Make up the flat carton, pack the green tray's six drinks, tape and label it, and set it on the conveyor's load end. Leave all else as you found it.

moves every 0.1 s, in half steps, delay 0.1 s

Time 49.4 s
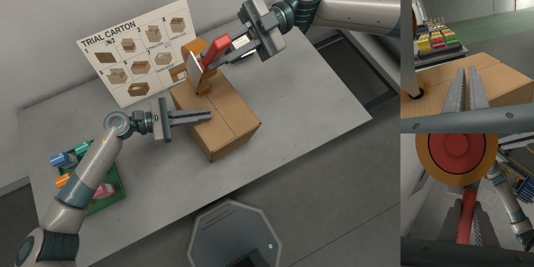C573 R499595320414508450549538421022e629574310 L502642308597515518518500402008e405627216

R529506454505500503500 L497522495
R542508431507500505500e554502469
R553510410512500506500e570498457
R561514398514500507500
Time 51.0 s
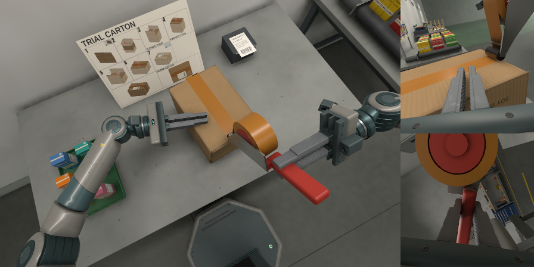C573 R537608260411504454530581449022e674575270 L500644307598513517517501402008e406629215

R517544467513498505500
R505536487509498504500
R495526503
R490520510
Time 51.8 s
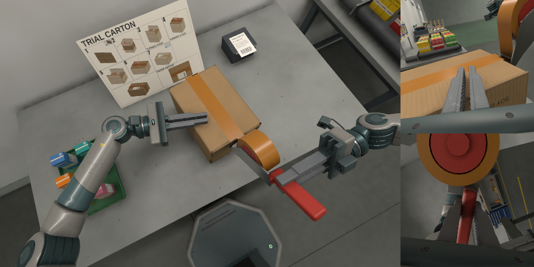C573 R541621254412504453528585455022e673577270 L500644307598513517517501402008e406629215

R485518522492500494500
R477484534478500486500
R471458544471500482500
R468448548469502480500
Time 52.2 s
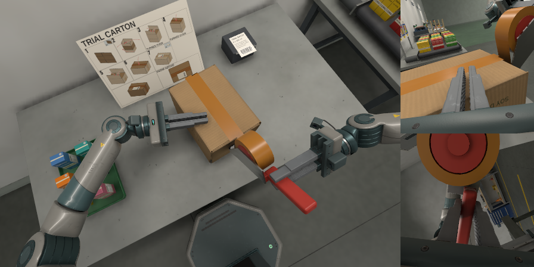C573 R539626257412505453532580449022e670580274 L500644307598513517517501402008e406629215

R466450551467502481500e479490532
R469454546469502482500
R485462522479500488500
R501470494
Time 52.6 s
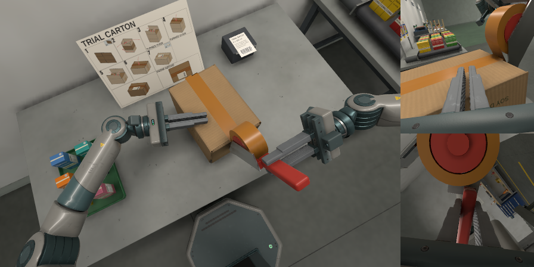C573 R534618265413507452542562433022e668578278 L500644307598513517517501402008e406629215

R510482481
hold
hold
hold
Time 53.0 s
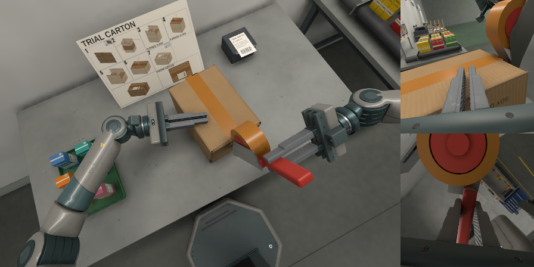C573 R534614264413507452543558431022e669577276 L500644307598513517517501402008e406629215

hold
R543502507506498499500 L476490487499500504516
R587506513513494495500 L451470472499500504540
R613512517523490491500 L416468458499500504540
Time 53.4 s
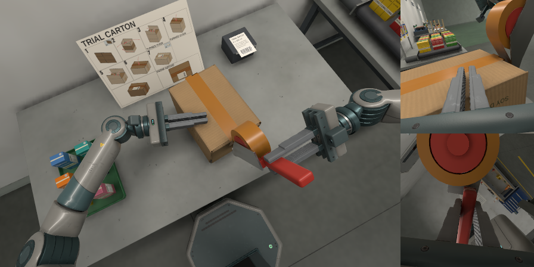C573 R536615265413508451544558431022e670577275 L499644307598513517517500402009e405628215

R612518515531484485500 L400482449500498502540
R603524520537480481500 L404530456499490504532
R597528529539478481500 L424572474499478504526
R582534545539478481500 L454606496497466507500e488534431
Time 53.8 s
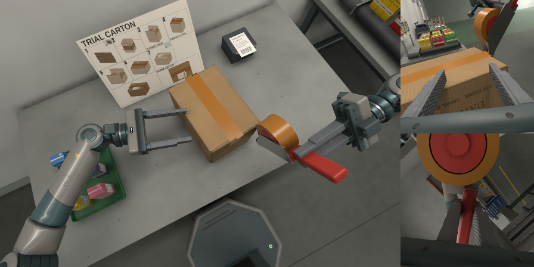C573 R555618269418523447554563444022e678572262 L484642299597515519520500402081e396625204

R567540561539478481500 L477624509496460509523
R554544574539478481500 L491632516496456511500
R546548584541478480500 L494626518496458511500
R543550591541478480500 L494588512497470507500
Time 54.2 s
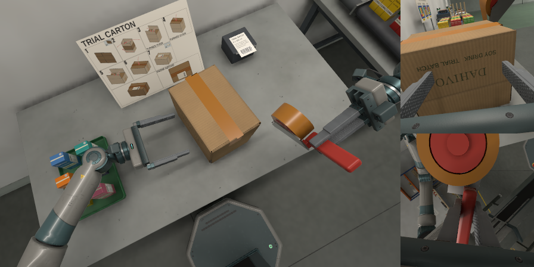C573 R569625278429544445567566467022e678572262 L478662300589521540541500409128e395632193

R543552597541478480500 L495544503499484504500
R545554598541480480500
R548556602541480480500
R553560605541480480500
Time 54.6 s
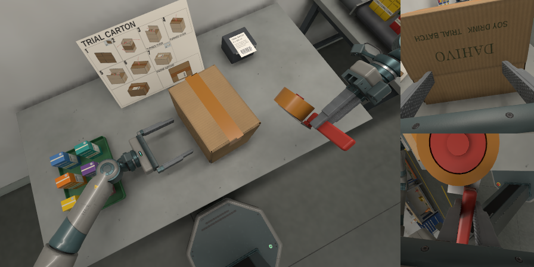C573 R576635295443564449578562491022e673573270 L477673302583524551553500415128e397637188

R553564607541478480500
R554568609539480481500
R556570608539480481500e466506549
R556572610539480481500
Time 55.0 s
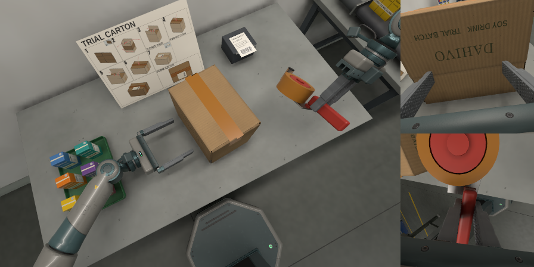C573 R586646314458581459585551514022e668574278 L477673302582524551553500415128e397637188

R556570610539480481500
R556570608537482481500
R556570608535482484500
R554572609535482484500
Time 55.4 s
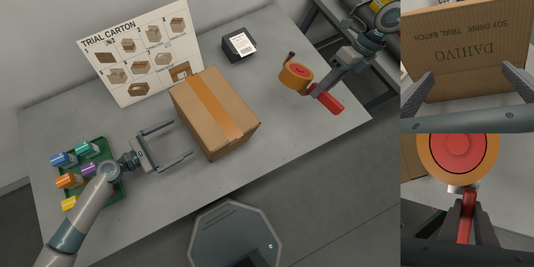C573 R596659333472592472587537532022e663575284 L477673302582524551553500415128e397637188

R556572608533482484500
R553574605533484484500
R552578603533484484500e459522538
R551582599535484484500
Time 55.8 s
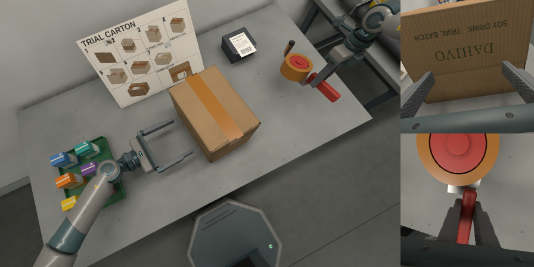C573 R606673352483598487586521547022e657579290 L477673302582524551553500415128e397637188

R550584593533484484500
R537584572526486490500
R524580550519490494500
R512560524
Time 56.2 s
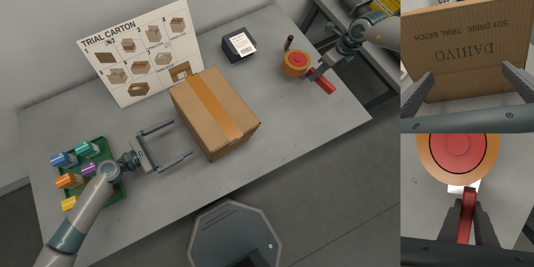C573 R614689368493600503583504556022e650584296 L477673302582524551553500415128e397637188

R502538510
R498514502
R498504498502498500532
hold
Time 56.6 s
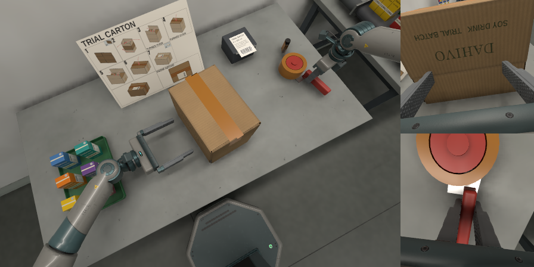C573 R616698372495600506581501558022e647588297 L477673302582524551553500415128e397637188

R497498497502500500500 L500498498
hold
hold
hold
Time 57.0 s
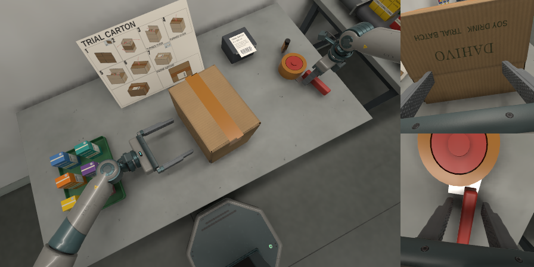C573 R616698372495600507581500558054e647588297 L477673302582524551553500415128e397637188

hold
R500496498
hold
L500498500
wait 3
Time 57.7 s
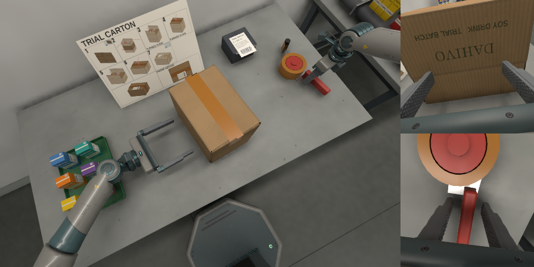C573 R616698372495600507581500558054e647588297 L477673302582524551553500415128e397637188

R499450496
R497406497500498500503
R487376495497494503500
R469382489494484508510 L501498496
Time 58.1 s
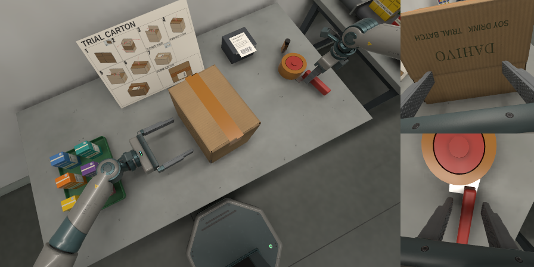C573 R616691372495600508581500559055e649585296 L477673302582524551553500415128e397637189

R436420482489470515500e491476512
R408458476484458520507
R390482470483450526500
R385486465484448530508
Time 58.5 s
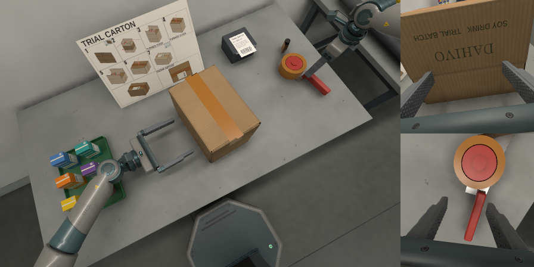C573 R606676369487599501571509570072e650580296 L478673302582524551553500415128e397637189

R386484458485448534500
R387480456488448536507
R391480455490450539500
R391480453491454541507
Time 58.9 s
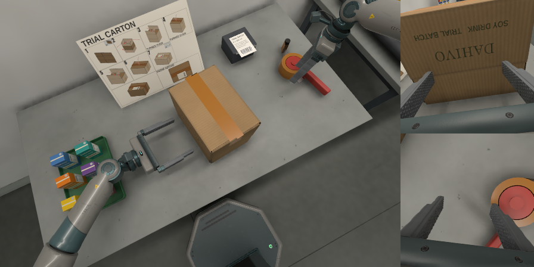C573 R587674363471594485542527587087e644583301 L478673302582524551553500415128e397637189

R397482452494456545500
R397484452494458546507
R403488452497460550500
R405490452499462551507e462542513
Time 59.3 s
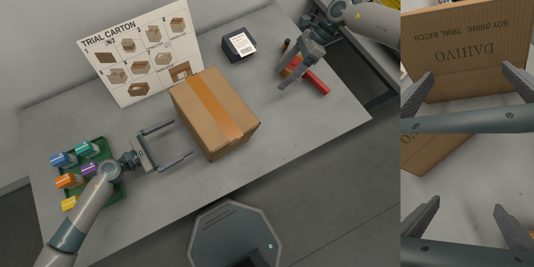C573 R568671355454584470508538592101e638588303 L477674302582524551553500415128e397637189

R411494453502466553500
R416496454502470555507
R420500457505472556500
R427504457507476558506
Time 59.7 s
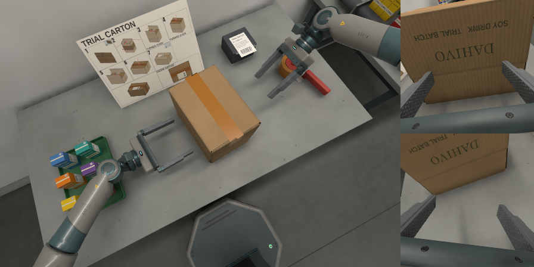C573 R552670347438566458476535591115e633596305 L477673302582524551553500415128e397637189

R431508460509480559500
R438510463510484561507
R442512464512486561500
R450512468511490559500
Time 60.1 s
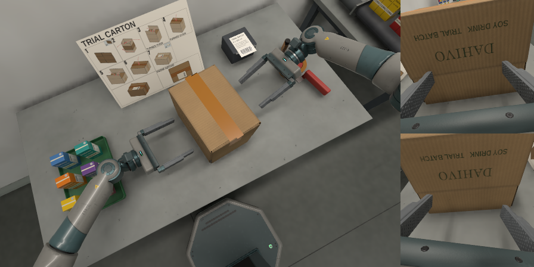C573 R540672340424543451454518587128e627608303 L478673302582524551553500415128e397637189

R466506477507494541500
hold
hold
R499498496
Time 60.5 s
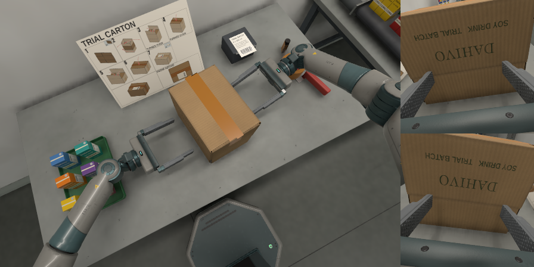C573 R533673337418524449447500585128e621619301 L477674302582524551553500415128e397637189

hold
hold
hold
R485498489 L511498504
R471498480 L523498511
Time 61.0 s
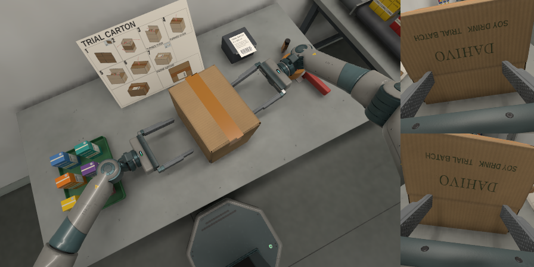C573 R533673337417524449447500585128e621619301 L477674302582524551553500415128e397637189

R459498472 L532496515500498500500
R459498472e495500503 L533496517
R464496476 L532496515
R471492480500500498500 L525494513500500498500
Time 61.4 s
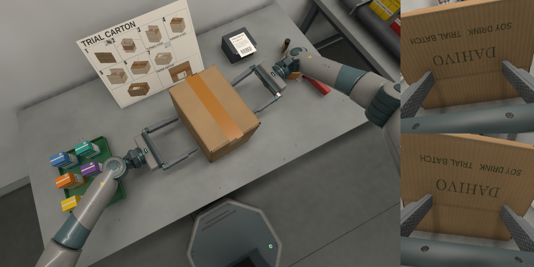C573 R528674333418524449447500585128e621619301 L482673305582524552553500415128e399637192

R480470486488500494500 L516472507488500492500
R485446489477500489500 L511448504478500486500
R485436489466500485500 L511434502467500481500
R485440489461500482500 L510440500462500478500
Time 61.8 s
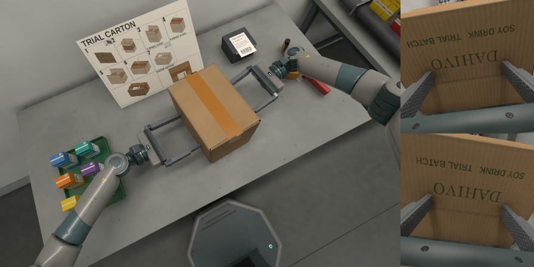C573 R525670332418524447447507585128e622617302 L484670306583524550553493415128e398635195

R483450488457500483500 L508448500460500476500
R483456488457502481500 L508454500460500476500e487460534
R483460488457502481500 L508458500460500476500
R483464488457502481500 L510464500460500476500
